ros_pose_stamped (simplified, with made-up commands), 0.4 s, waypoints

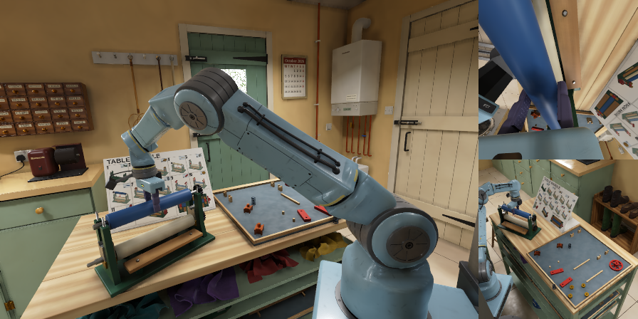R 670 -4 1028, 0 0 -100, 94 -34 0, 41. Base. Camera 144 460 1291, 41 -89 -21, -91 -41 -6
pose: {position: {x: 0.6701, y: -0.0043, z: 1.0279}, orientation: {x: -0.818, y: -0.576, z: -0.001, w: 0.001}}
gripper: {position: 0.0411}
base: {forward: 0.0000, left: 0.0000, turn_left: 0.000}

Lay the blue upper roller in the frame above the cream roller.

pose: {position: {x: 0.6693, y: -0.0061, z: 0.9963}, orientation: {x: -0.818, y: -0.576, z: 0.001, w: 0.003}}
gripper: {position: 0.0014}
